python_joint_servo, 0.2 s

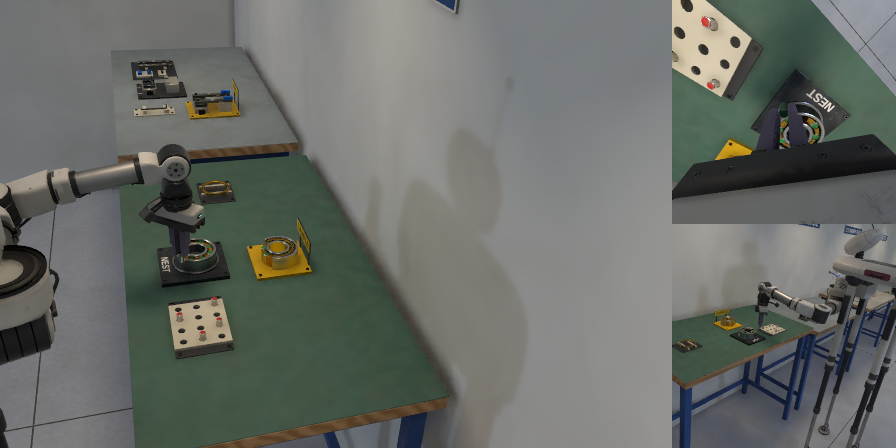R joints -106 90 82 105 87 98 130, 529 393 93, 0 -1 -100, -77 64 0, 12. Torso joints 657. Base. Camera 445 -876 955, 29 80 -53, 95 -30 6
arm.servo_j([-1.853, 1.576, 1.424, 1.840, 1.520, 1.712, 2.274])
arm.gripper.move(0.012)
torso.move(0.657)
base.move(0.000, 0.000, 0.000)

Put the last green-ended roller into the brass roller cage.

arm.servo_j([-1.826, 1.578, 1.441, 1.710, 1.548, 1.697, 2.381])
arm.gripper.move(0.009)
